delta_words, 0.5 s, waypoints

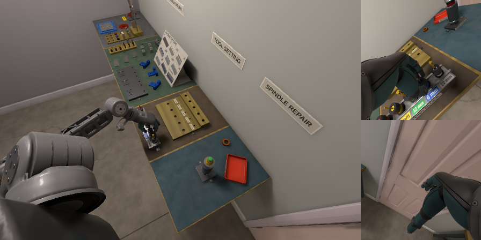R 345 298 -346, 0 100 0, 89 0 45, 96, tips 15 -12 123, 21 106 124, 4 106 125, -13 107 122. L -153 714 421, -1 100 -1, -97 -1 -23, 28, tips 15 -25 124, 24 -69 125, 6 -68 125, -10 -41 61. Base. Head 63 56. Camera 782, 0 83 56, 100 0 0

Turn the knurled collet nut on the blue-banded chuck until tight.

R up 1 L right 1 up 1 tipaway 1 ccw 60 close 7t500496500i500505500m500504500r500501504 B500500500
